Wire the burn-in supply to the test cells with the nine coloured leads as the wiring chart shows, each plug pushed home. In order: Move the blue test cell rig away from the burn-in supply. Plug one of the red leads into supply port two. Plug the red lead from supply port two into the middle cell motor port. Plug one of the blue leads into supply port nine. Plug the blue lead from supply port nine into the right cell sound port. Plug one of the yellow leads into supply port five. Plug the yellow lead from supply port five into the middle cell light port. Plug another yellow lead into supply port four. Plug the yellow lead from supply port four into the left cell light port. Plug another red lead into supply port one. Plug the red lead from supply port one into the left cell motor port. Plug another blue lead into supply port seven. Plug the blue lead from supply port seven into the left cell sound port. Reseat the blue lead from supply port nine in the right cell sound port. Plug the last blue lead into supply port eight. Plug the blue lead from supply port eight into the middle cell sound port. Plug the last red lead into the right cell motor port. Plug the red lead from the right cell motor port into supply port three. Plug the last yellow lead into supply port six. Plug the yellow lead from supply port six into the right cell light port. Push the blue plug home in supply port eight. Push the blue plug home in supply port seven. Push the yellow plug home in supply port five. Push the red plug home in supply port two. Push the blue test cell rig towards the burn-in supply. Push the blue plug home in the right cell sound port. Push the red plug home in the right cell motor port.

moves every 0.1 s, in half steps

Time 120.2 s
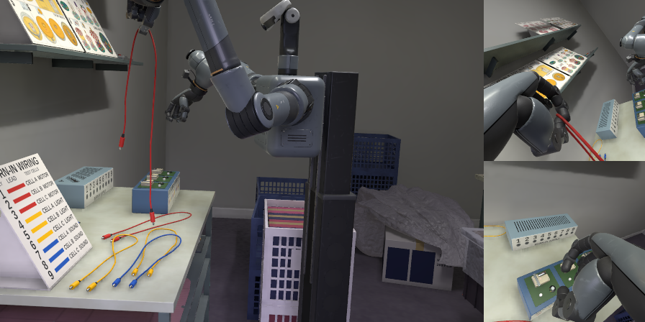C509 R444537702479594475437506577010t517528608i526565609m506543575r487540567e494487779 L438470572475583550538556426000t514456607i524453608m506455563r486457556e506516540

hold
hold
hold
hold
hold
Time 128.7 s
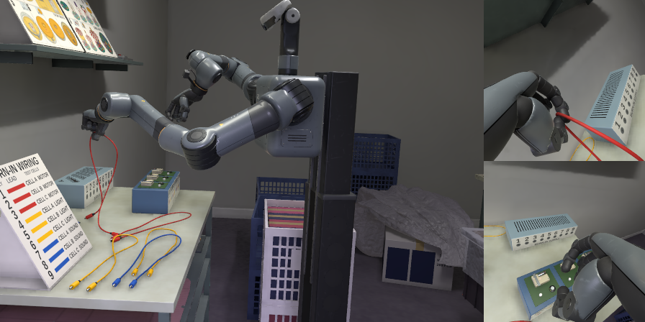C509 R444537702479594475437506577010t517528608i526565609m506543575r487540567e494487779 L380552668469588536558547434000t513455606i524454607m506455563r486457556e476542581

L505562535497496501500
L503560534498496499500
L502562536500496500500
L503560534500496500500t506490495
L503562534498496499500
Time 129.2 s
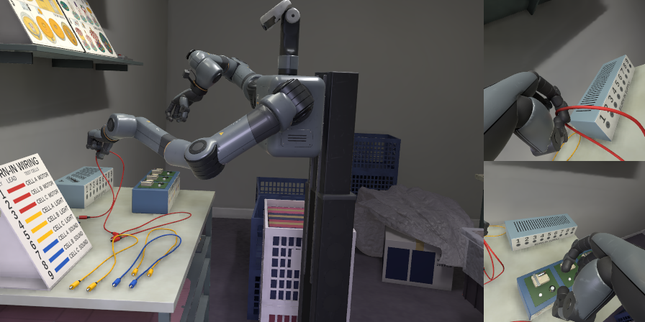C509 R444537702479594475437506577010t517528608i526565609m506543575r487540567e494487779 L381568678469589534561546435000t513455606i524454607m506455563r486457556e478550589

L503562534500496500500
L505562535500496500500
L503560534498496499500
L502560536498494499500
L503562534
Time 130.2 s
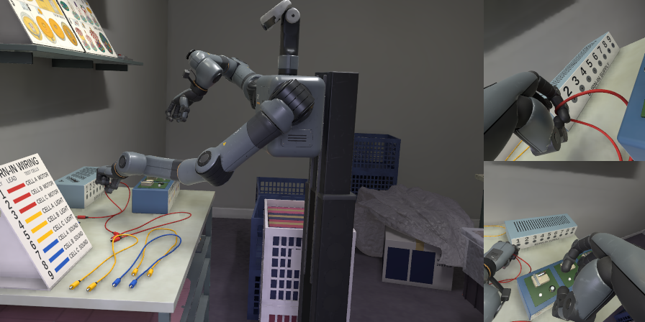C509 R444537702479594475437506577010t517528608i526565609m506543575r487540567e494487779 L383602697469590530567543439000t513455606i524454607m506455563r486457556e484559613

L502544526499496502500e500494536
L501526513
hold
hold
hold
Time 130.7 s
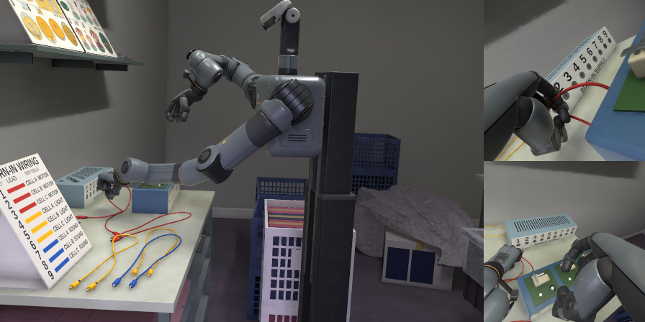C509 R444537702479594475437506577010t517528608i526565609m506543575r487540567e494487779 L383607700467590529567544440000t513455606i524454607m506455563r486457556e484558618

L500500500
hold
hold
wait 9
L500504500
L500506500t506489494i499510492r500500501
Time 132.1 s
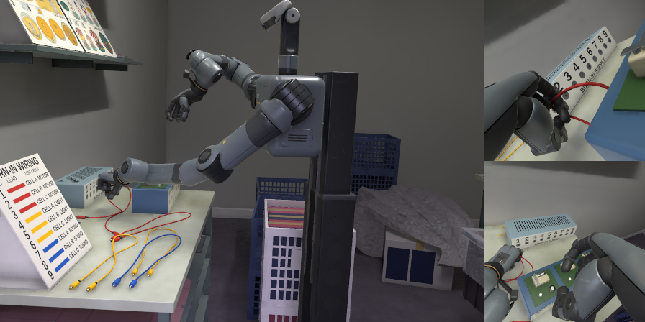C509 R444537702479594475437506577010t517528608i526565609m506543575r487540567e494487779 L383607700467590529567544440000t513455606i524454607m506455563r486457556e484558618

Lt504498501i500501500m500501503r500501503
Lt501517508i502479509m500502507r500501505
Lt503534510i503465510m500500508r500503507
Lt503535508i503467508m500500509r500502507
Lt503524504i502477504r500501506
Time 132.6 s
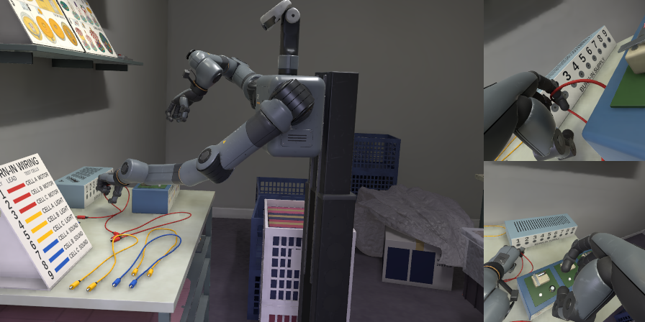C509 R444537702479594475437506577010t517528608i526565609m506543575r487540567e494487779 L383608700467590529567544440024t515481616i526425617m506456572r487460563e484558618

L500498500t502511501i501488501
L500482500i501492500e489494480
L501464498t500502500i500498500e483488469
L501456498i500501500
L503454499
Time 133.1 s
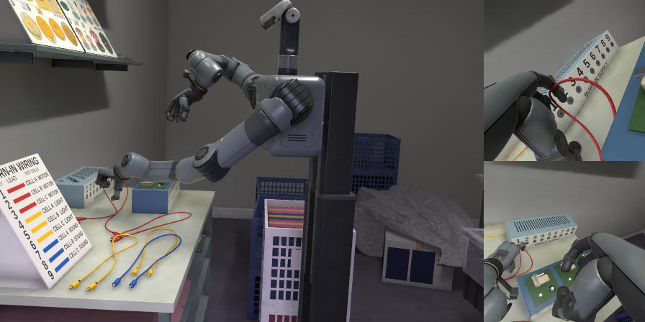C509 R444537702479594475437506577010t517528608i526565609m506543575r487540567e494487779 L383602700467590529567544440041t517492617i527413619m506456575r487459567e481557613

L504452498
L506446495i500501500
L513434487
L520424477
L524418473
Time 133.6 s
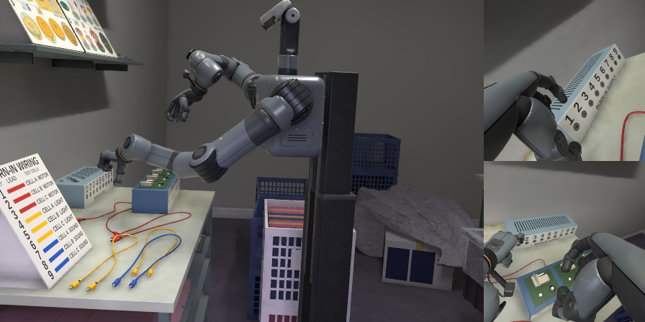C509 R444537702479594475437506577010t517528608i526565609m506543575r487540567e494487779 L386585697467590529567544440041t517492617i527415619m506456575r487459567e480555604

L524418473
L521432480
L513452487
L507474493
hold
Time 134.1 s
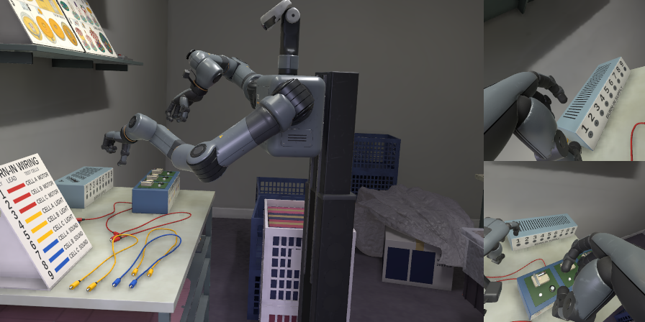C509 R444537702479594475437506577010t517528608i526565609m506543575r487540567e494487779 L391569692467590529567544440041t517492617i527415619m506456575r487459567e479553596

hold
hold
L505486475501498498500t500497496i500503496e500494476
L513470446499494497500t500492490i499508490e505494450
L520454414498490496500t500488491i499512491
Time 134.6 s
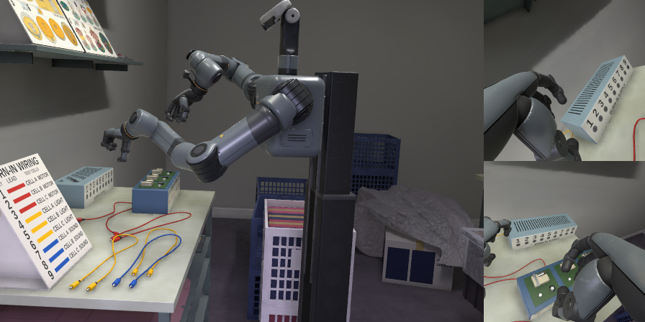C509 R444537702479594475437506577010t517528608i526565609m506543575r487540567e494487779 L393565684468591528570543442032t517487611i527421612m506456575r487459567e480553590

L523442395498488496500t500489494i499511494
L525438389498486496500t500490498i499510498
L525438389499486494500t500491500i499505500
L526438387499488494500t500498500i499505500
L525438386499488494500i500504500
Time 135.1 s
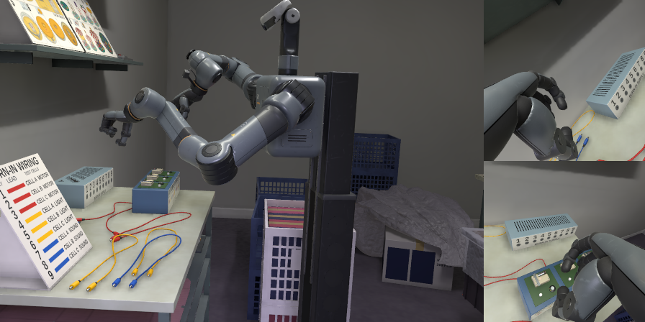C509 R444537702479594475437506577010t517528608i526565609m506543575r487540567e494487779 L400548654467592523577540451014t517475608i526433609m506456575r487459567e487549570

L526438384497486493500t500501500
L525436386497486493500t500498500
L526438387496486495500e541458433
L529440387498486496500t501498499i500503499m500500499r500500499
L535442386499486494500t500498500i500500501m500501500r500501500
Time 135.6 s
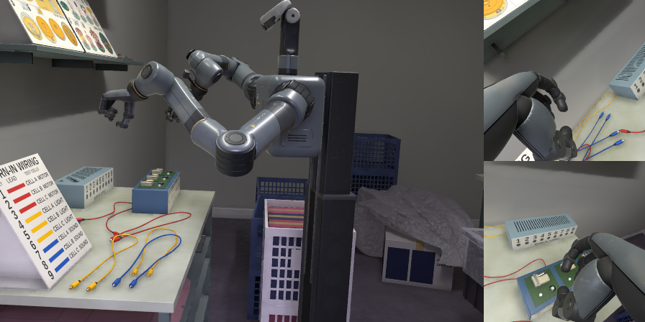C509 R444537702479594475437506577010t517528608i526565609m506543575r487540567e494487779 L407532623469593517585536461011t518474607i525436608m506456575r487459567e499540551

L540448385497486493500t500498499i500502499m500500499
L549454386497484493500t500499500i500498500m500500501
L555458387497482493500i500499500
L561464389497484493500
L567470391497484493500
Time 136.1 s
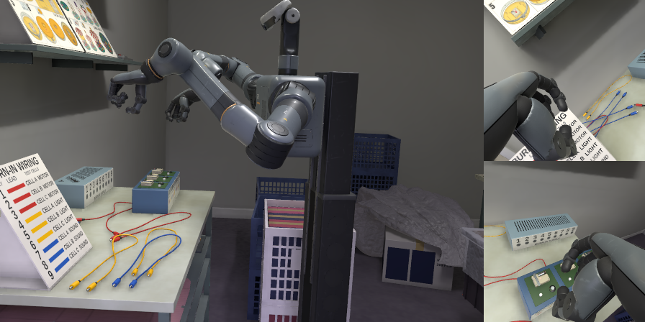C509 R444537702479594475437506577010t517528608i526565609m506543575r487540567e494487779 L422520592471595511591531474010t518472607i526435609m506456576r487460567e518532539

L573476393497482493500m500500499e578502485
L578480396497482493500e574520495
L583488399498482492500e568530503
L588492400497480491500e564534510
L589494401496480492500
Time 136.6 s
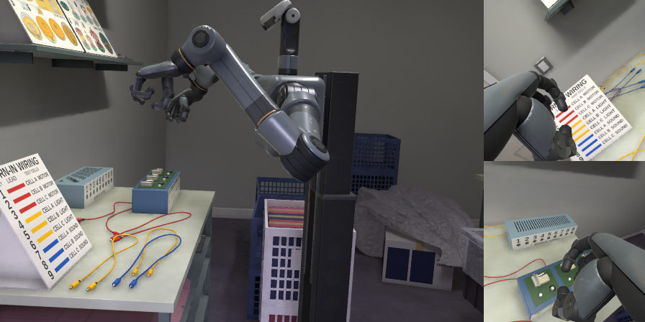C509 R444537702479594475437506577010t517528608i526565609m506543575r487540567e494487779 L445516565475597505596526489010t518472607i526435609m506456575r487460567e539539538

L590496404497482493500
L590498404498482492500
L584498409498482492500
L567498427497486493500
L548498448499490494500e529498503
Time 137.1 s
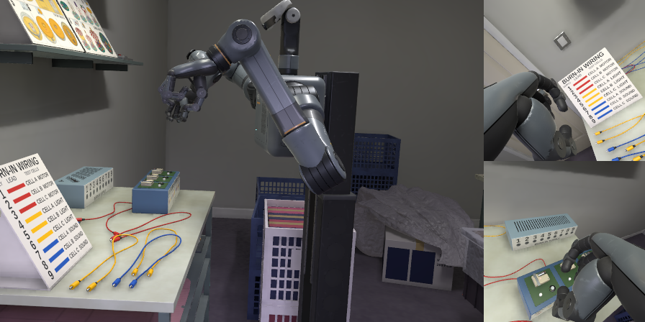C509 R444537702479594475437506577010t517528608i526565609m506543575r487540567e494487779 L466515542478598500598522503010t518472607i526435609m506456575r487460567e550547543

L526498472499494494500e523492499
Le509494497
hold
hold
hold
hold
